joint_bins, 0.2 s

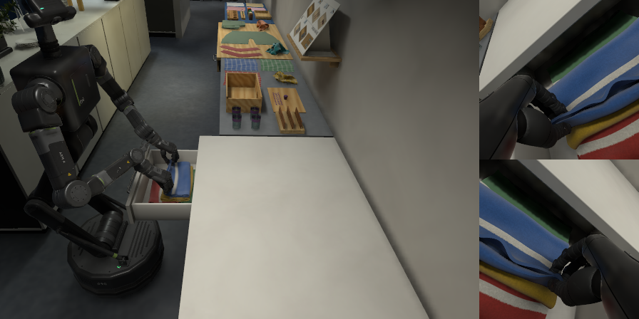R joints 19 30 -67 106 -9 -71 72, 363 -88 740, 5 -1 -100, 100 2 5, 0, tips 18 40 124, 24 57 126, 3 54 125, -13 50 122, -28 52 109. L joints 10 30 -57 108 -12 -69 66, 358 108 739, 5 0 -100, -100 -2 -5, 4, tips 16 -36 125, 23 -54 127, 3 -55 125, -13 -48 122, -27 -49 109. Torso joints 362. Base. Camera 651 -1142 1731, 4 79 -61, 100 -2 4

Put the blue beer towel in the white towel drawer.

125 130 127 129 120 132 132 0 128 128 128 128 128 128 128 128 128 128 128 128 128 128 128 126 129 127 129 122 132 130 0 128 128 128 128 128 128 128 128 128 128 128 128 128 128 128 128 128 128 128
